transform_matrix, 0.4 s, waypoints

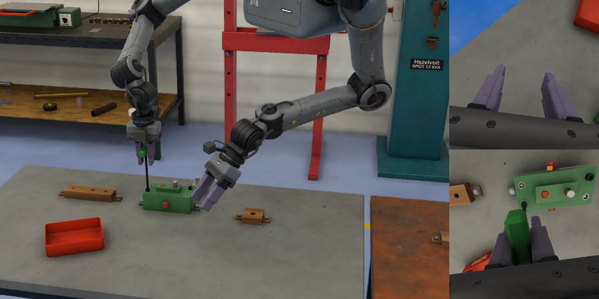R 339 -274 164, 0 0 -100, -73 68 0, 22. L 354 57 179, 62 -12 -78, -18 -98 0, 52. Base. Camera 1126 1268 971, -52 -75 -41, -82 57 0
right matrix: -0.683 -0.730 0.001 0.339 -0.730 0.683 0.001 -0.274 -0.002 0.000 -1.000 0.164; gripper: 0.022
left matrix: 0.765 -0.178 0.619 0.354 -0.135 -0.984 -0.115 0.057 0.630 0.004 -0.777 0.179; gripper: 0.052
base: 0.000 0.000 0.000

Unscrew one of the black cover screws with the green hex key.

right matrix: -0.999 0.046 0.002 0.340 0.046 0.999 0.000 -0.273 -0.002 0.000 -1.000 0.165; gripper: 0.000
left matrix: 0.764 -0.180 0.620 0.354 -0.137 -0.984 -0.117 0.057 0.631 0.005 -0.776 0.179
